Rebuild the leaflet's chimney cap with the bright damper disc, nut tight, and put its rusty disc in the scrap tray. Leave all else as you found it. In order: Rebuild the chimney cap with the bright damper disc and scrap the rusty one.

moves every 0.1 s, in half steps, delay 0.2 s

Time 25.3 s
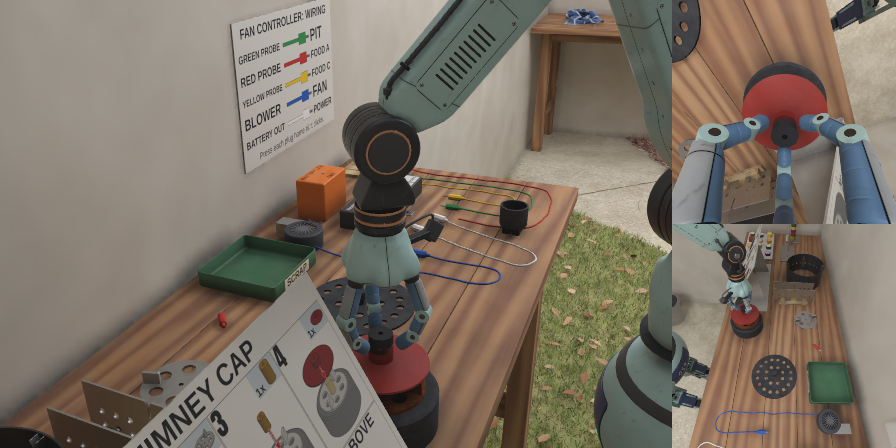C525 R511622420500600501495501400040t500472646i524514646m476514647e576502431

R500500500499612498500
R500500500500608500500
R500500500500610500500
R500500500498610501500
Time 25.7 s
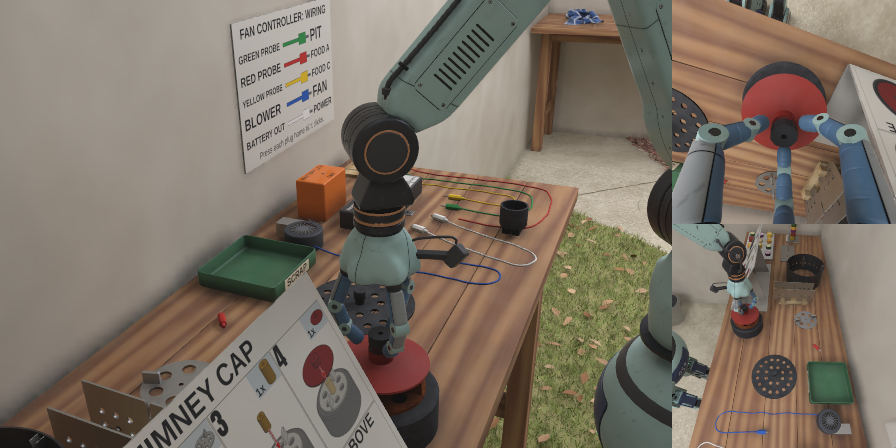C525 R511623420500600500424500436040t500472646i524514646m476514647e575502430

R500500500498610501500
R500500500500608500500t500505500i496497500m504497500
R500500500500608500500
R500502500500586500500i496497500m504497500
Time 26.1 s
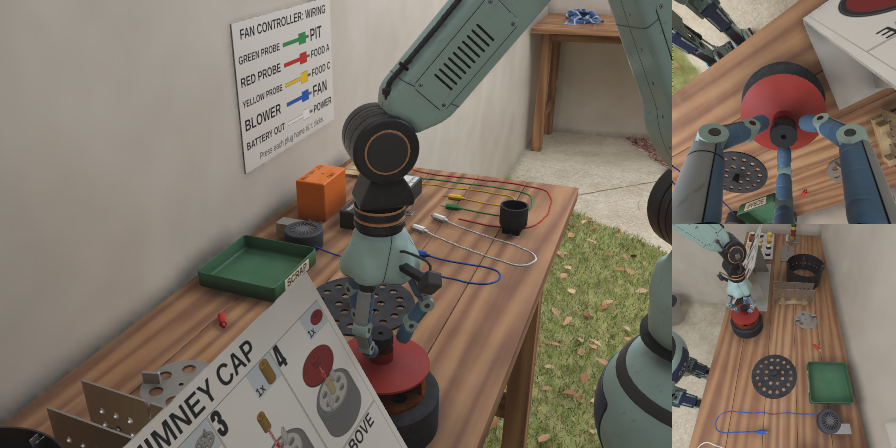C525 R511623420500600500401500512040t500472646i524514646m476514647e575502431

R500500500500544500500t500505500i496498500m505498500
R500500500500486500500t500499500i496498500m505498500
R500500500500432500500t500499500i496498500m505497500
R500500500500400500500t500506498i495496497m506497497
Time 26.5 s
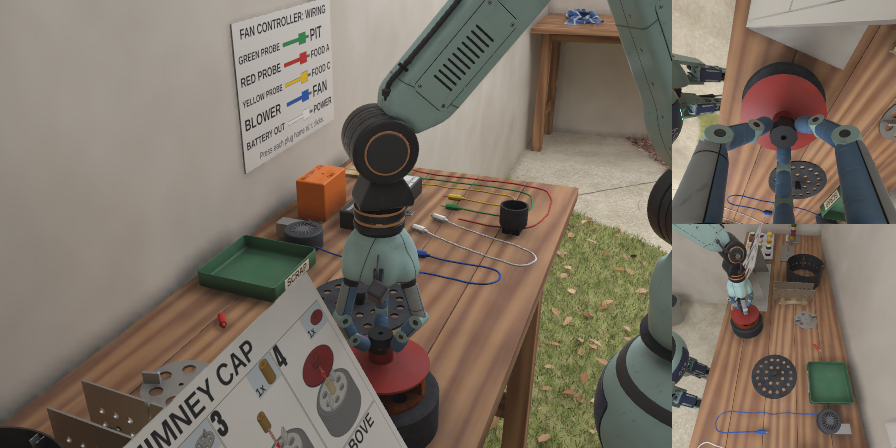C525 R511623420500600500417500556029t500477647i519511647m481511647e575502431

R500500500500390500500t500515494i484489491m517491490
R500500500500388500500t500523489i475484483m526486482
R500498500500390500500t500524488i472482481m528485481
R500498500500390500500t500523488
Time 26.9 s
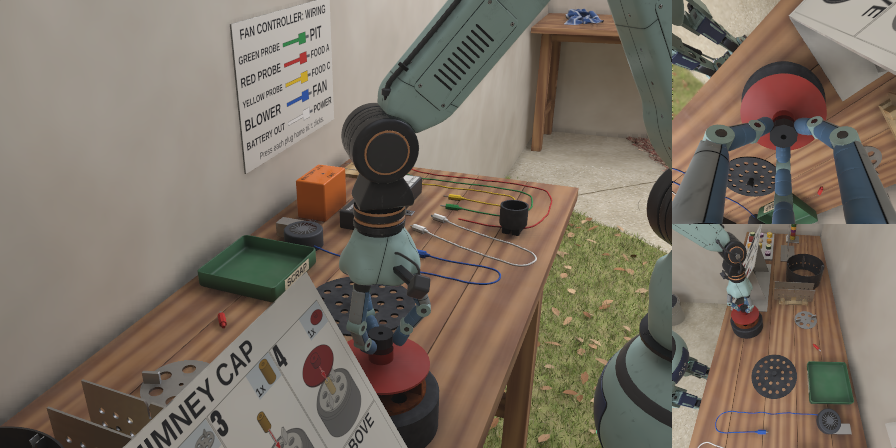C525 R511623420500600500401500487025t500479646i517512646m483509646e575502431

R500498500500388500500
R500498500501390502500i474481481
R500498500501392502500
R500498500502390499500
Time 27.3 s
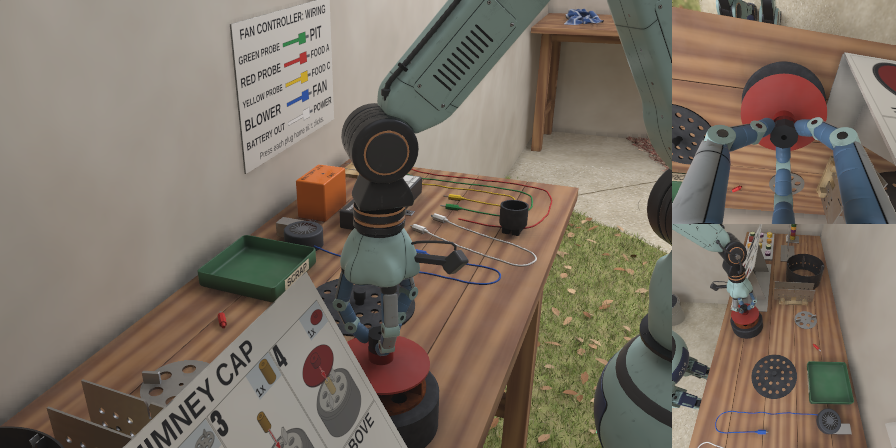C525 R511623420500600500442500418024t500480646i516513646m483509646e575502431

R500498500502390499500
R500498500500390500500
R500498500501388502500
R500498500501388502500m528487482
